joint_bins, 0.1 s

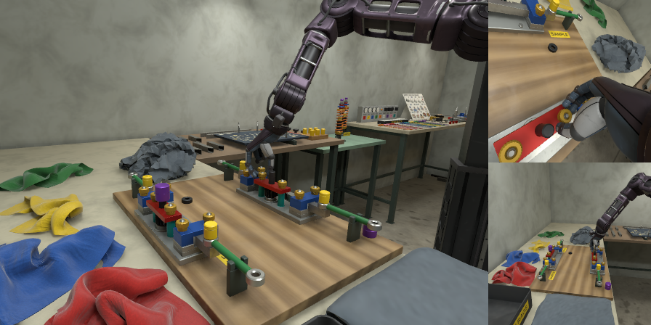R joints 41 111 -98 100 60 -36 109, 157 -601 96, 1 21 -98, -4 -98 -21, 25, tips 13 20 104, 20 58 105, 5 57 105, -8 34 50, -18 33 45. Torso joints 729. Base. Camera 877 -339 319, -89 -39 -25, -41 91 3

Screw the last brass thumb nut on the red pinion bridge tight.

117 128 128 123 125 158 96 79 128 128 128 128 128 128 128 128 128 128 128 128 128 128 128 128 128 128 128
